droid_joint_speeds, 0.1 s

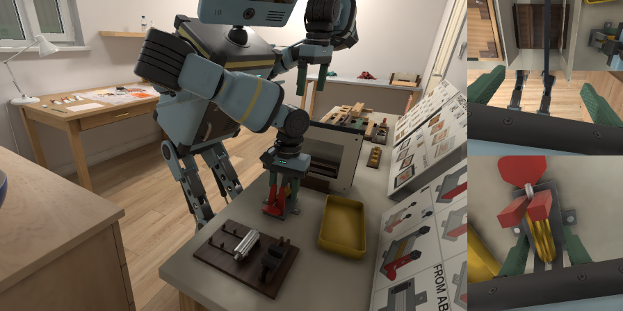R joints -42 143 56 107 -83 63 -38, 498 -195 37, 3 1 -100, -98 -21 -3, 48. L joints 145 13 -86 94 -65 97 -97, 432 0 288, 0 0 -100, 0 -100 0, 110. Torso joints 371. Base. Camera 807 -724 421, -62 66 -42, 72 69 3

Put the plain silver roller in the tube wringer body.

[0.24, -0.07, 0.16, 0.07, 0.18, 0.24, -0.04, 0.56, 0.11, -0.01, 0.06, -0.05, 0.06, 0.08, 0.00, 0.00, -0.044, 0.000, 0.000, 0.00]
